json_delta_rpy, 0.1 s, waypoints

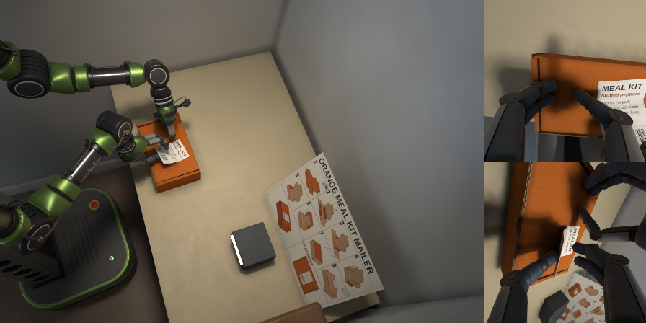R 488 -13 904, 69 3 -72, 66 38 65, 22, tips 0 -19 144, 12 19 146, -12 21 146. L 546 79 871, 1 1 -100, -4 -100 -1, 28, tips 0 22 144, 12 -21 146, -12 -24 146. Base. Camera 406 -577 2106, 24 33 -91, 91 -40 10

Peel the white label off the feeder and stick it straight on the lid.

{"right": {"position": {"x": 1.5, "y": -4.5, "z": -1.0}, "rotation": {"roll": 7.3, "pitch": 4.2, "yaw": -6.2}, "grip": 0.16, "thumb": {"thumb_x": 0.0, "thumb_y": 0.9, "thumb_z": -0.3}, "index": {"index_x": 0.0, "index_y": -0.9, "index_z": -0.1}, "middle": {"middle_x": 0.0, "middle_y": -0.3, "middle_z": -0.1}}, "left": {"position": {"x": -1.0, "y": 0.0, "z": -1.7}, "rotation": {"roll": 0.2, "pitch": 0.2, "yaw": 0.0}, "grip": 0.25, "thumb": {"thumb_x": 0.0, "thumb_y": 1.7, "thumb_z": 0.7}, "index": {"index_x": 0.0, "index_y": -1.5, "index_z": 0.5}, "middle": {"middle_x": 0.0, "middle_y": 0.7, "middle_z": 0.5}}, "base": {"forward": 0.2, "left": 0.0, "turn_left": 0.0}}
